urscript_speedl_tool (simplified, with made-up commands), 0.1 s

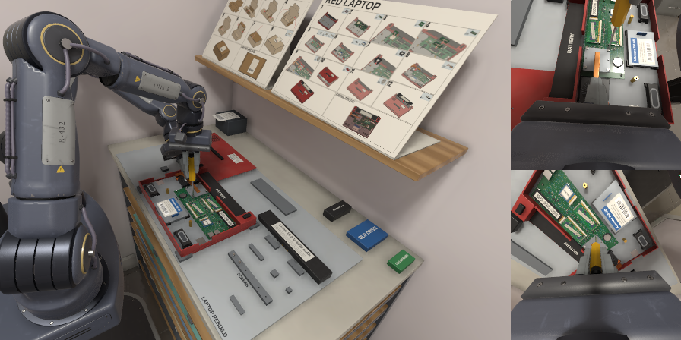R -144 477 700, 1 100 0, -100 1 0, 16. L -177 571 789, 42 70 -58, -81 0 -59, 0. Base. Camera 620, 5 55 83, 100 -10 0

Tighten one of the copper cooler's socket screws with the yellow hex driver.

right: speedl(in_tool([0.004, -0.005, 0.003, 0.01, 0.00, -2.26]), a=5)
right: rq_move(255)
left: speedl(in_tool([0.000, 0.000, 0.000, 0.00, 0.00, 0.00]), a=5)
left: rq_move(255)
set_base([0.000, 0.000, 0.00])
